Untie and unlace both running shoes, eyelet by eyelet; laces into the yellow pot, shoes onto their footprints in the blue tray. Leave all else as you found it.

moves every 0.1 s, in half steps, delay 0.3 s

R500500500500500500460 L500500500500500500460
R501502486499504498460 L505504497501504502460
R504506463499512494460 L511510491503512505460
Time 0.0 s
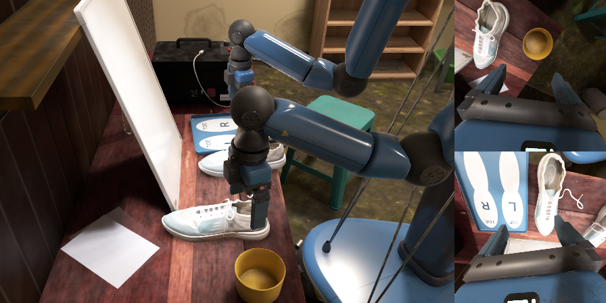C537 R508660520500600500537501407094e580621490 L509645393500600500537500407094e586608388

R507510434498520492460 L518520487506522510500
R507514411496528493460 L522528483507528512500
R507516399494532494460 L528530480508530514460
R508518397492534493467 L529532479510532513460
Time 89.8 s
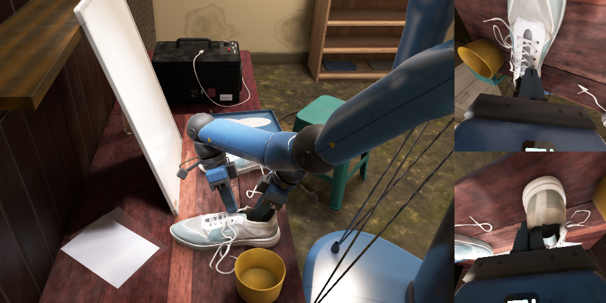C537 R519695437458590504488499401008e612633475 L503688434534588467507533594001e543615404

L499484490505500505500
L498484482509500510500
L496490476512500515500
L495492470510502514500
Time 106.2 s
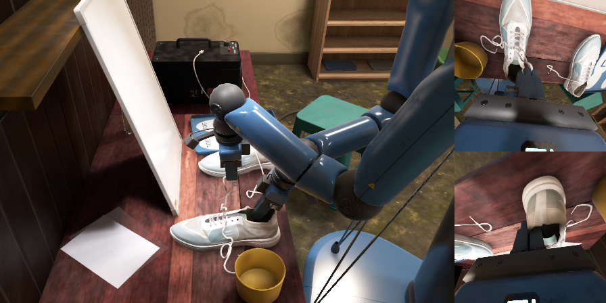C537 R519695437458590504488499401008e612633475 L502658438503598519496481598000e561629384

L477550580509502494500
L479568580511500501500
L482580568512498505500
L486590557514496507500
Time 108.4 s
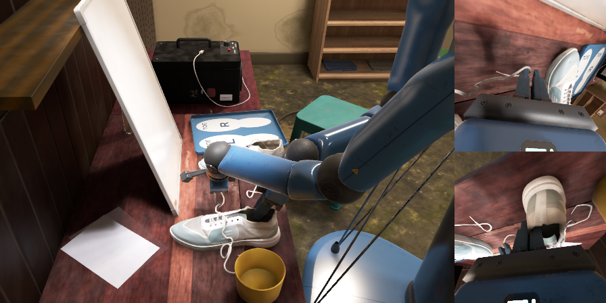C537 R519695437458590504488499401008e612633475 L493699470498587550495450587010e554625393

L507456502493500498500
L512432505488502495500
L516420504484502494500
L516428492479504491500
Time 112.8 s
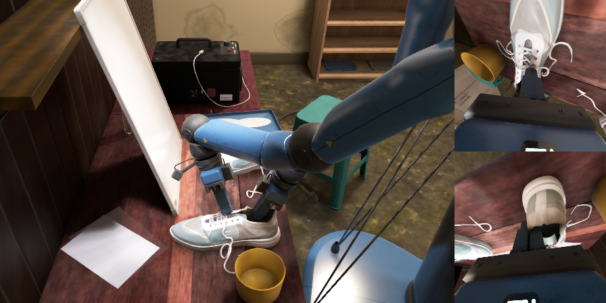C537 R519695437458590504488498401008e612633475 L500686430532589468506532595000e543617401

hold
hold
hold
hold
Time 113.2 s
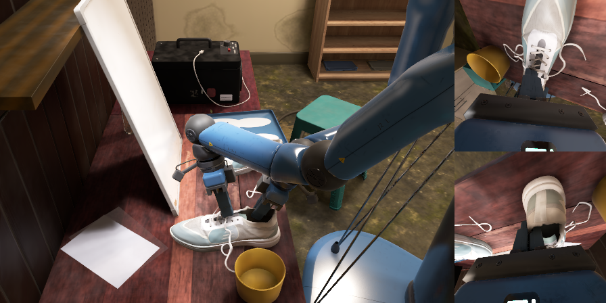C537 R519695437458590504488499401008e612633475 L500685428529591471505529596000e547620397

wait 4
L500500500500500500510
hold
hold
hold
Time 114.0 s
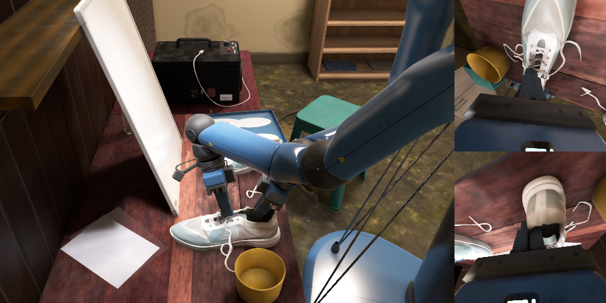C537 R519695437458590504488499401008e612633475 L500685428529591471505529596001e547620397

L500500500500500502500
L502494500506502507500
L504488501512502514500
L516482513515500517500
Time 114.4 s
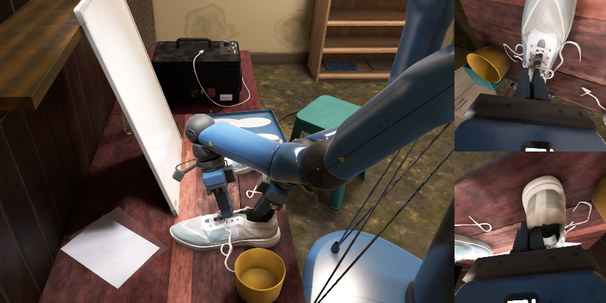C537 R519695437458590504488499401008e612633475 L500685428528592471504529596010e547620397

L527480526512500515500
L528500528500500500500
L523524525488500485500
L510528516484498477500
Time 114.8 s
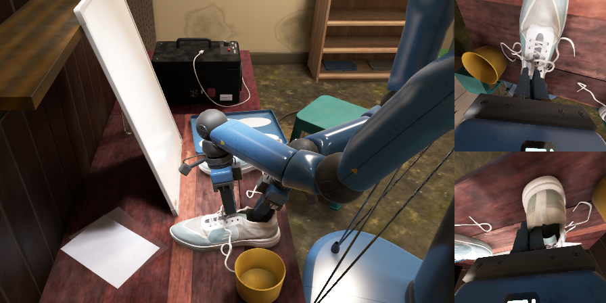C537 R519695437458590504488499401008e612633475 L505682431517596479502520598010e556625392

L500520506484498479500
L485512500489500488500
L477508498495500495500
L471508499
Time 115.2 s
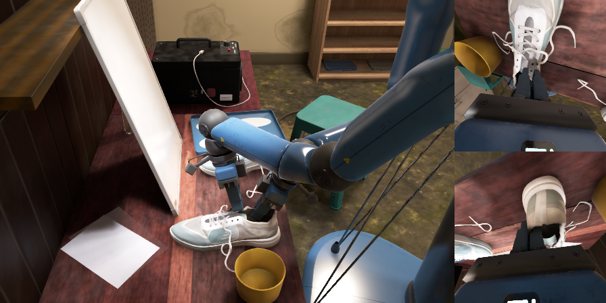C537 R519695437458590504488498401008e612633475 L507687434531590470505530595010e548620400

L471508499
L481506499
L492506500
L498504500
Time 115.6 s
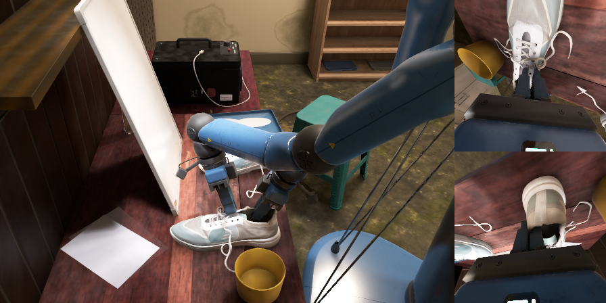C537 R519695437458590504488499401008e612633475 L501689434533589467506532594010e541614404

hold
hold
hold
hold
L500502500500500500495
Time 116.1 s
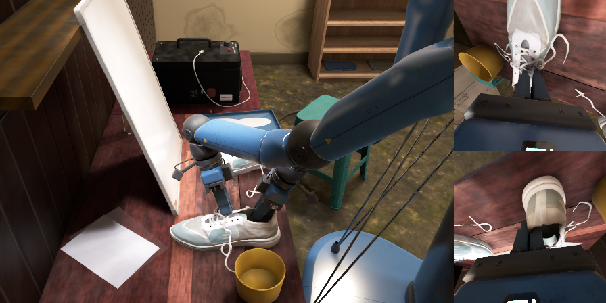C537 R519695437458590504488499401008e612633475 L500689434532589467506532594010e540614405

L500502500500500500495
L500502500500500500495
hold
hold
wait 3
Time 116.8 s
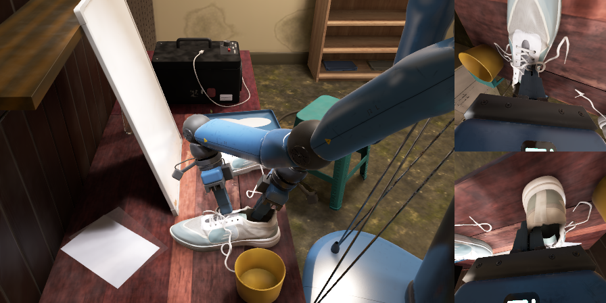C537 R519695437458590504488499401008e612633475 L500689434532589467506533594002e540614405

hold
hold
hold
hold
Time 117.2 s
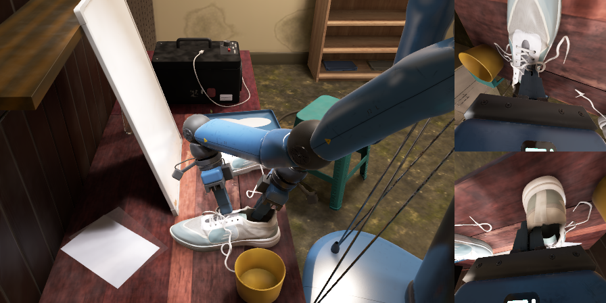C537 R519695437458590504488499401008e612633475 L500689434532589467506533594002e540614405

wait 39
L500494494
L498482484
L488480470
L479488456
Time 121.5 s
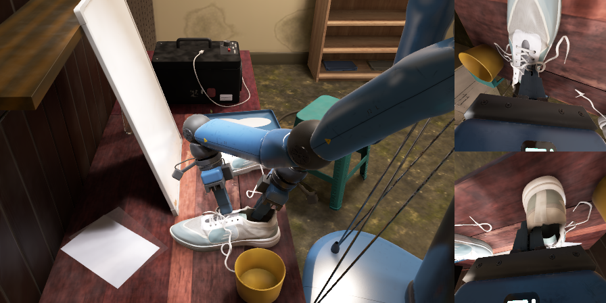C537 R519695437458590504488499401008e612633475 L500689434532589467506533594002e541614404

L477494456
L483496465
L491498480
hold
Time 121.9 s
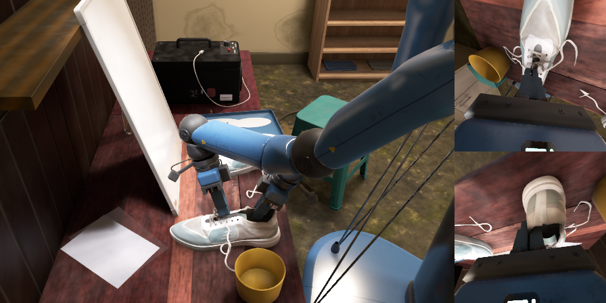C537 R519695437458590504488499401008e612633475 L497686426532589468506532595002e541617399

hold
hold
hold
hold
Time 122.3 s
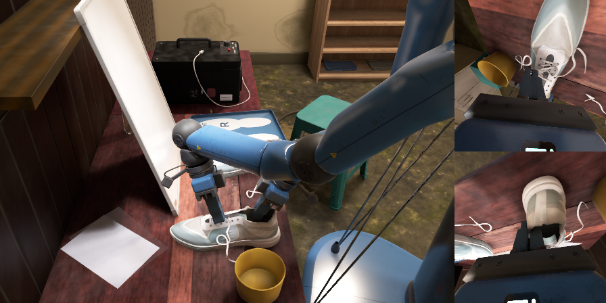C537 R519695437458590504488499401008e612633475 L495686422532589468506532594002e541617398

hold
hold
L500500500500500500517
hold
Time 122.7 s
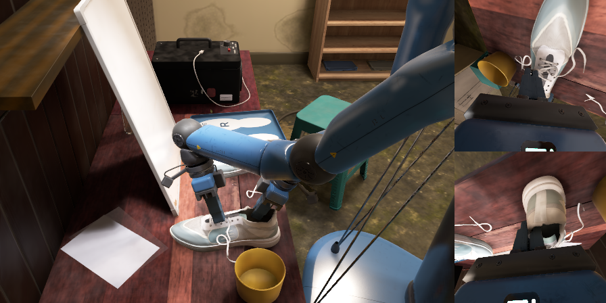C537 R519695437458590504488499401008e612633475 L495685423532589468506532594002e541617398

hold
hold
hold
hold
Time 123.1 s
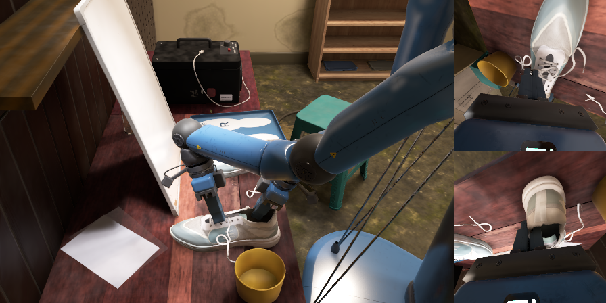C537 R519695437458590504488499401008e612633475 L495685423532589468506532594017e541617398

L498498500502500501500
L498494500506502507500
L500488498510502514500
L501482498513502519500
L509480504513502519500
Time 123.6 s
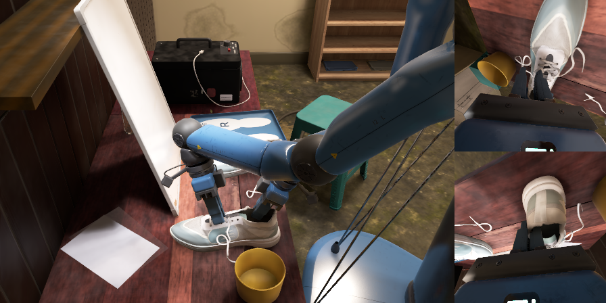C537 R519695437458590504488499401008e612633475 L495684423529591470505530595019e543618397

L518478514513502519500
L532484529511500512500
L546500544507498502500
L545508548503498497500
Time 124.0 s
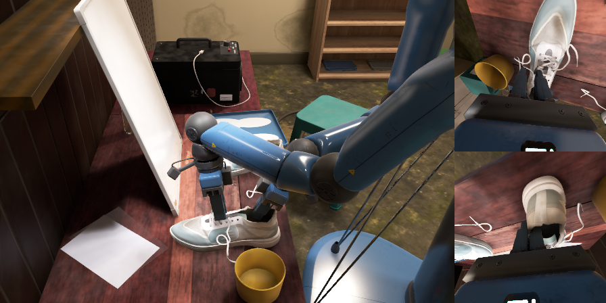C537 R519695437458590504488499401008e612633475 L497680424515597479503521598019e553625391

L535508539
L522504523
L510502508500500498500
hold
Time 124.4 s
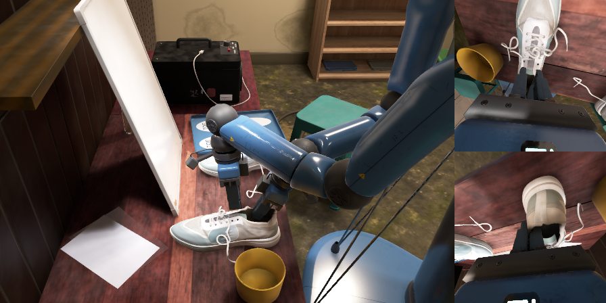C537 R519695437458590504488499401008e612633475 L507681434515597482502518598019e558626392

hold
hold
L498510500497500495491
L498518500491500488500
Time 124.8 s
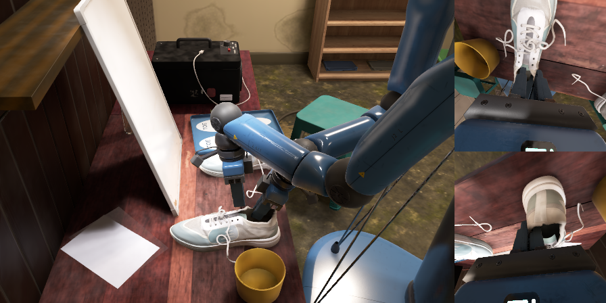C537 R519695437458590504488499401008e612633475 L508681434516597482502518598019e558626392

L496522501486498485500
L496524501483498482500
L496518499485500483500
L494508500488500486500
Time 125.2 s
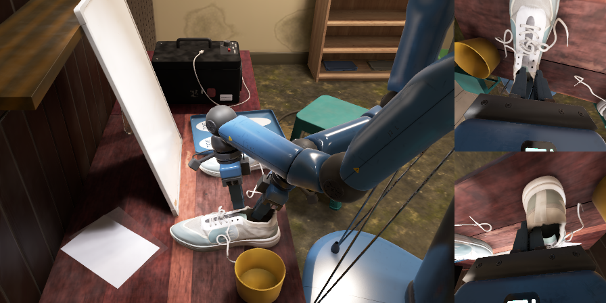C537 R519695437458590504488499401008e612633475 L507685434525593474503526597010e553624396

L484506500
L475508498
L473508499500500500500
L473508499
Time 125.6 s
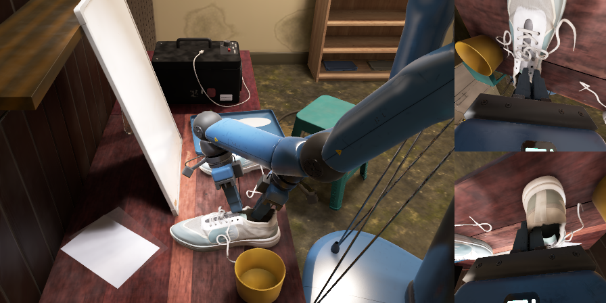C537 R519695437458590504488499401008e612633475 L505687434533589468506532594010e545617402

L484506500
L494504500
L500502500
L500502500
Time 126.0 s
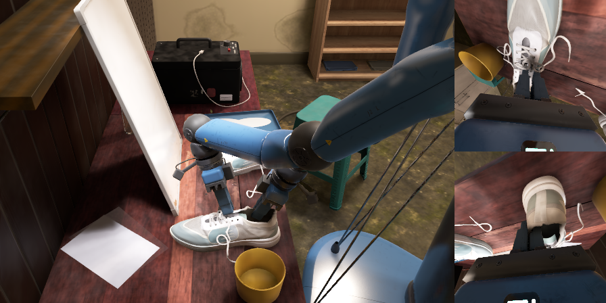C537 R519695437458590504488499401008e612633475 L500689434533589468506532594010e540613405

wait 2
L504498501
L506496500
L506498500
L502502500
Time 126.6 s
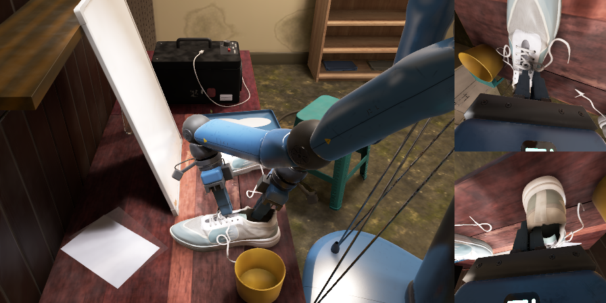C537 R519695437458590504488499401008e612633475 L500689434533589468506532594010e540614405

L500502500
hold
hold
L500502500500500500490
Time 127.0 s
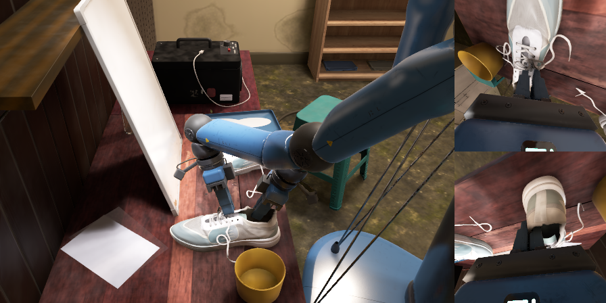C537 R519695437458590504488499401008e612633475 L501689434533589467506532594010e541614404

hold
hold
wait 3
L497494495502500500500
L492476484505500503500
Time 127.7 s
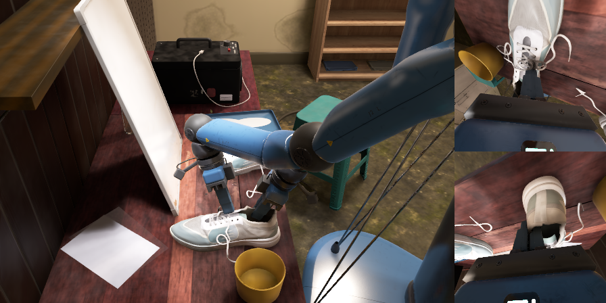C537 R519695437458590504488499401008e612633475 L501689434532589467506533594000e541614404

L488466476509500510500
L490470478515500519500
L491470473521500526500
L491460463523500527500
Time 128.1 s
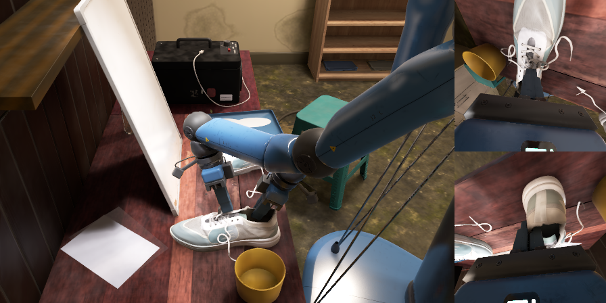C537 R519695437458590504488499401008e612633475 L499684430527592472504528596000e545618400

L488464452518498522500
L483480442511498512500
L482508445505496495500
L488538460497496478500
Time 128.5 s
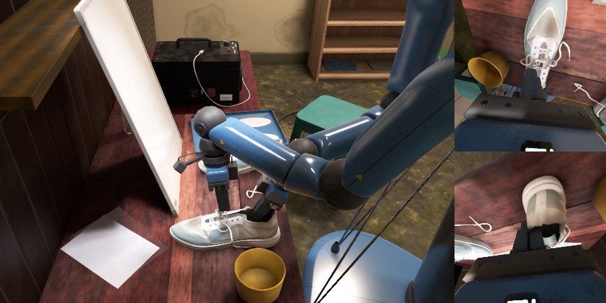C537 R519695437458590504488499401008e612633475 L497676421510599487499513599000e557627387

L491546473491498473500
L494534485493498479500
L498520490497498488500
L501508496499500496500
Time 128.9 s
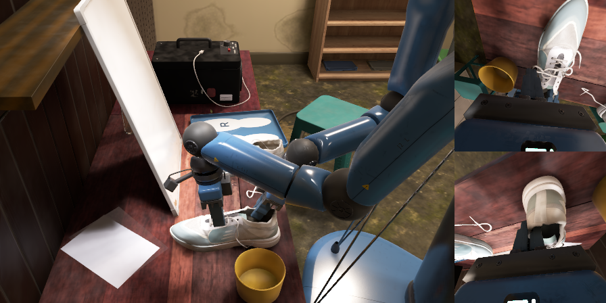C537 R519695437458590504488499401008e612633475 L495683413523596486499515599000e552626385

hold
hold
hold
hold
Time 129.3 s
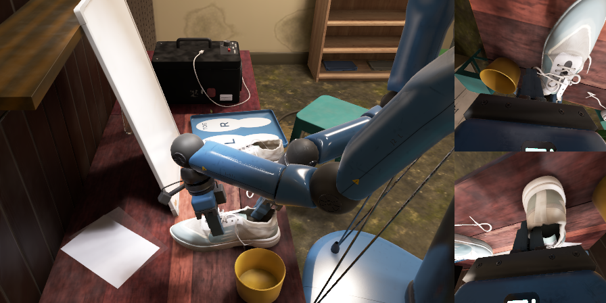C537 R519695437458590504488499401008e612633475 L494685412528595484499516599000e550625386

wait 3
L498500500500500498519
hold
L500500500500500500500
hold
hold
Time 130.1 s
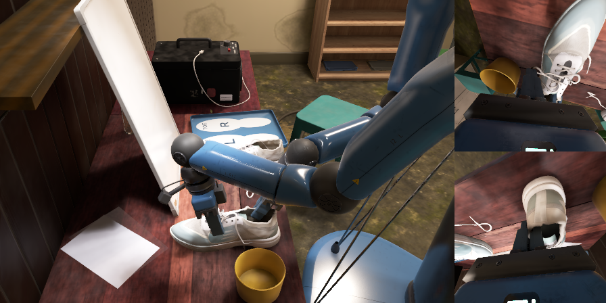C537 R519695437458590504488499401008e612633475 L494685412529595484499517599000e549624386

hold
L500494500501500504500
L500482498505500511500
L501468498509500518500
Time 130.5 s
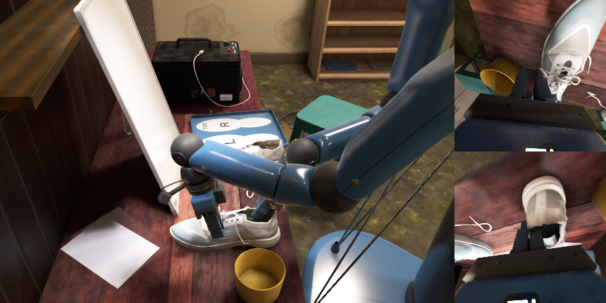C537 R519695437458590504488499401008e612633475 L494685412528595484499517599019e549624386

L503452497513500526500
L514458515510502524500
L531482548503504512500
L541504574494504501500
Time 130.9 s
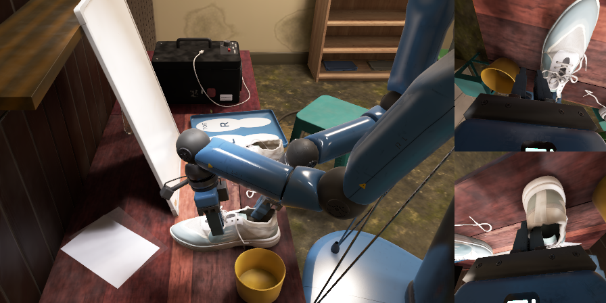C537 R519695437458590504488499401008e612633475 L495680412518598489498511599019e557628382

L544518584490504494500
L539520575490504492500
L529514557492502494500
L519508532
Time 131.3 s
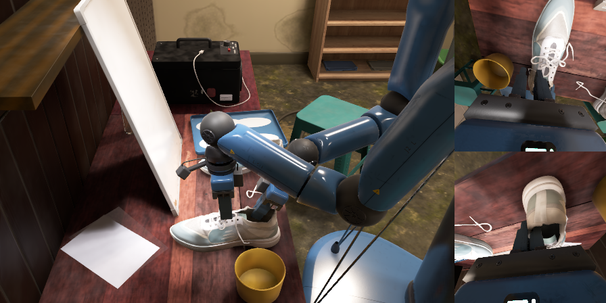C537 R519695437458590504488499401008e612633475 L502677423510599489500511599019e561628386

L507502513500500498500
hold
hold
hold
